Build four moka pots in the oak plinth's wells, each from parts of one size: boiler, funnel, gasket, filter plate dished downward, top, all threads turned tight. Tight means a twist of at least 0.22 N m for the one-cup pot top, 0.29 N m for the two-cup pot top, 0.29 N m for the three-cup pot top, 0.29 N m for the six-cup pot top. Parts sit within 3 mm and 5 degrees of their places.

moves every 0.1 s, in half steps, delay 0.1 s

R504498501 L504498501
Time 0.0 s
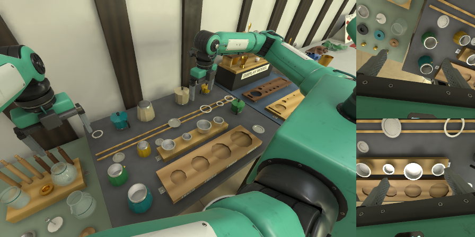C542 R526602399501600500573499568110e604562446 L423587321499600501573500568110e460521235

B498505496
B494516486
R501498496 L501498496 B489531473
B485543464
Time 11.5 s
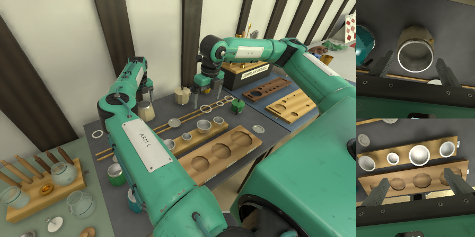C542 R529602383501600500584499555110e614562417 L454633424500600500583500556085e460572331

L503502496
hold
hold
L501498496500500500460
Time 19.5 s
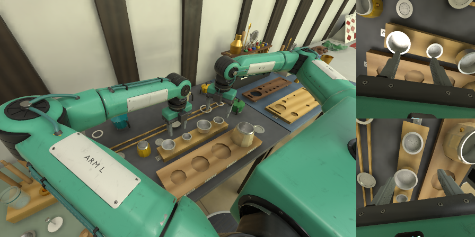C542 R540623387500600500583500444085e625573418 L493625364500600500579500561060e431555294

R457540489 L395518486500500500500e466518434
R483530495 L397524486
R496522497 L401528487
R500510500 L423530490
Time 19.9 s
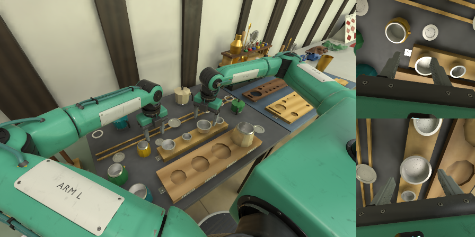C542 R532631385500600500583500444085e619576418 L473629362500600500579500561060e426558283

R502502500 L451532492
L478528497
L496520499
hold
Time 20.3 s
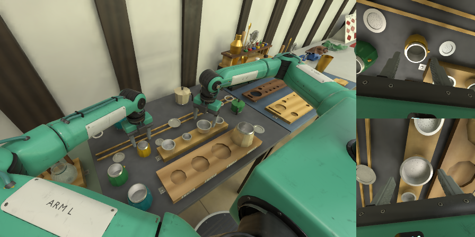C542 R532632386500600500583500444085e619577418 L461636360500600500579500561060e423563277

L504502499
hold
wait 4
R504500501 L504496499
hold
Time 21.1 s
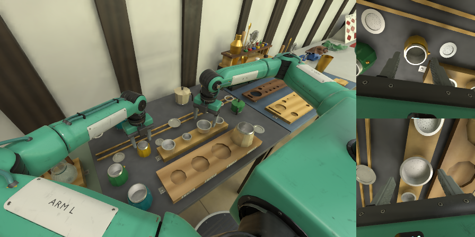C542 R532632386500600500583500444085e619577418 L461637360500600500579500561060e423564277

L504498499
R502498498
hold
R502502498 L500504500
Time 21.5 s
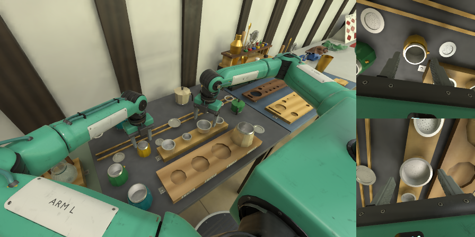C542 R532632386500600500583500444085e619577418 L461637360500600500579500561060e423564278

R503512496 L500514500
R505520497 L500520498
R503520496 L500520498
R502514498 L500516498e501506506
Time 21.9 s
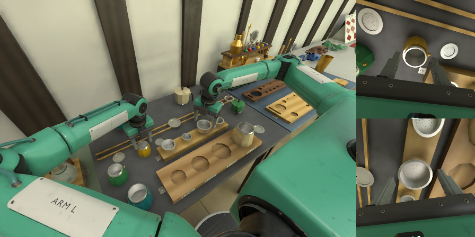C542 R533635386500600500583500444085e620578418 L461641360500600500579500561060e423565278

Le503500509
R502502498 L500502498
hold
hold
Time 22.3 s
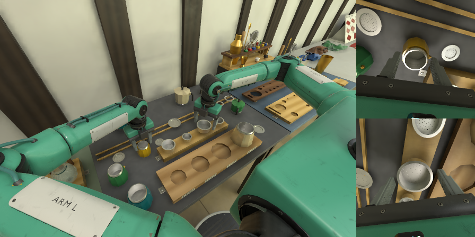C542 R533637385500600500583500444085e620579418 L461643360500600500579500561060e423566278

R500498500500500500476 L502498500500500500460
L502498498500500500460
L502498498500500500460
L502498498500500500490
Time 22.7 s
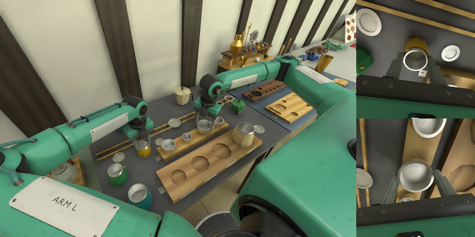C542 R532637386500600500583500444070e620579418 L461643360500600500579500561046e423566278

R502494498 L502496498500500500490
R502464498 L502472498500500500490
R505428497 L502444498
R524416492e518454501 L509428491e502486498
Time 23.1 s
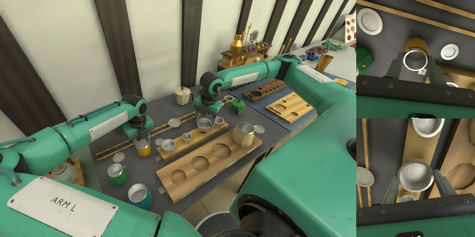C542 R532632386500600500583500444070e620578418 L461639360500600500579500561046e423565278

R549424485 L521426483500498500500e502468490
R574432481 L542430464500496500500e502456484
R589434477 L563434447500492500500
R597438475 L577450433500490500500
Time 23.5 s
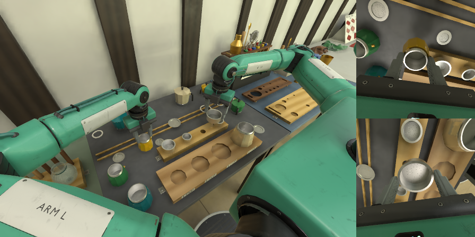C542 R544616383500600500583501444070e628569418 L467624355500600501578500563046e423558275

R599442473 L582466428498490500500
R601450473 L586484426498492500500e502482498
R601458473 L586500426500492500500e505488507
R593480476 L584522426500490500500e504500515
